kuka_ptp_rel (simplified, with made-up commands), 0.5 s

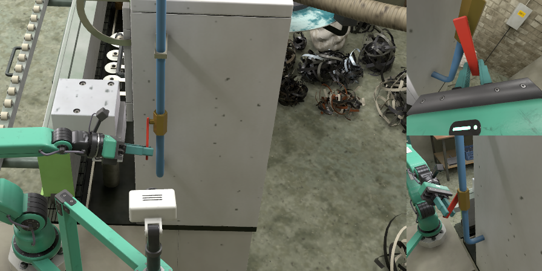R joints 37 -48 140 12 -37, 256 -194 1274, 77 -58 -25, -36 -73 58, 20. Camera -575 -1127 2526, 54 48 -69, 70 -71 5

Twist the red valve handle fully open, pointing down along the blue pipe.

PTP_REL {A1 -4.55, A2 1.22, A3 1.39, A4 -2.66, A5 20.81}
GRIP(0.0)
